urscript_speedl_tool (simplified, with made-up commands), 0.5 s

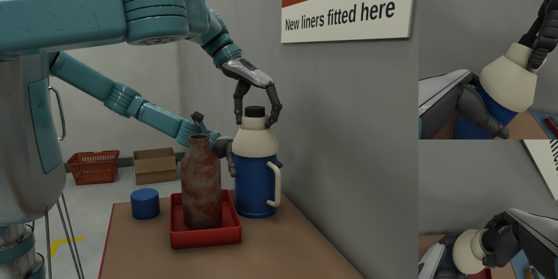R 99 161 730, 0 100 0, 85 0 -53, 47, tips -3 15 122, 25 75 125, 4 78 125. L 100 279 730, 30 34 -89, -95 -1 -32, 94, tips 14 12 123, 22 -101 126, 4 -94 127. Base. Camera 379, -1 27 96, 100 4 0

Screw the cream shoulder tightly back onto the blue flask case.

right: speedl(in_tool([0.001, -0.001, -0.002, 0.00, 0.00, 0.00]), a=5)
right: rq_move(105)
right: set_thumb([-0.023, -0.044, 0.002])
right: set_index([0.006, 0.028, 0.003])
right: set_middle([0.001, 0.024, 0.002])
left: speedl(in_tool([0.000, 0.000, 0.000, 0.00, 0.00, 0.00]), a=5)
left: rq_move(45)
left: set_thumb([0.000, 0.000, 0.000])
left: set_index([0.000, 0.000, 0.000])
left: set_middle([0.000, 0.000, 0.000])
set_base([0.000, 0.000, 0.000])
